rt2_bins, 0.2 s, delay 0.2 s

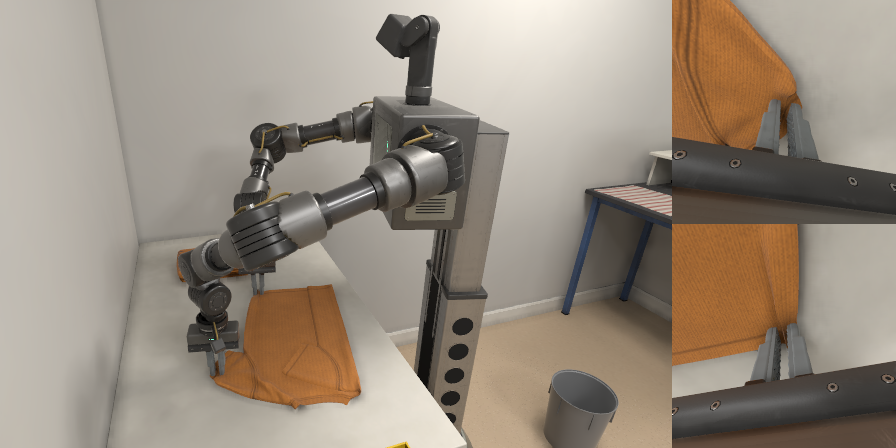R 478 -88 15, 0 0 -100, 100 9 0, 9. L 545 259 14, 1 0 -100, 100 9 1, 10. Base. Camera 346 1066 730, -9 -92 -39, -100 8 2

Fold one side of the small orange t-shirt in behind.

0 127 128 128 128 129 128 245 128 128 128 128 128 128 244 128 128 128
